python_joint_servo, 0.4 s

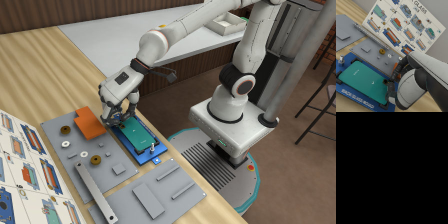R joints 20 -7 128 26 27 -53, 552 -107 33, 5 0 -100, 100 -1 5, 0, tips 25 51 155, 26 80 157, 9 63 92, -14 60 81, -31 59 74. Torso joints 323. Base. Camera 837 396 616, -53 -52 -67, -77 63 12
arm.servo_j([0.351, -0.116, 2.240, 0.452, 0.474, -0.925])
arm.gripper.move(0.000)
arm.move_thumb(0.025, 0.051, 0.155)
arm.move_index(0.026, 0.080, 0.157)
arm.move_middle(0.009, 0.063, 0.092)
arm.move_ring(-0.014, 0.060, 0.081)
arm.move_little(-0.031, 0.059, 0.074)
torso.move(0.323)
base.move(0.000, 0.000, 0.000)

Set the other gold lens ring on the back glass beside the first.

arm.servo_j([0.352, -0.109, 2.247, 0.473, 0.460, -0.941])
arm.move_thumb(0.025, 0.056, 0.153)
arm.move_index(0.026, 0.077, 0.155)
arm.move_ring(-0.014, 0.060, 0.082)
arm.move_little(-0.030, 0.059, 0.074)
